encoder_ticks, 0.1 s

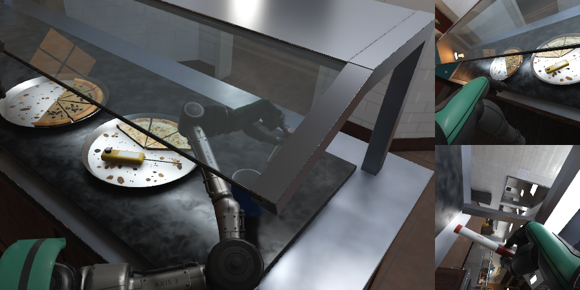R joints 113 90 -77 106 9 -100 7, 428 -670 210, -44 -83 -35, 81 -53 26, 4, tips 14 34 124, 16 60 125, 7 45 63, -10 43 56, -22 42 51. L joints 141 9 -64 87 85 -115 76, 427 -58 301, 0 -1 -100, -100 0 0, 96, tips 15 12 123, 21 -106 124, 4 -106 125, -13 -107 122, -28 -104 102. Torso joints 129. Camera -290 -425 739, 79 -10 -60, -10 -99 4
3328,3076,1173,3249,2155,910,2129,4,14,34,124,16,60,125,7,45,63,-10,43,56,-22,42,51,3648,2148,1321,3033,3017,737,2917,96,15,12,123,21,-106,124,4,-106,125,-13,-107,122,-28,-104,102,129

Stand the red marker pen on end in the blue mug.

3322,3113,1179,3335,2139,916,2055,0,16,47,119,18,46,120,7,45,63,-11,43,56,-21,41,51,3648,2148,1321,3033,3017,737,2917,96,15,12,123,21,-106,124,4,-106,125,-13,-107,122,-28,-104,102,129
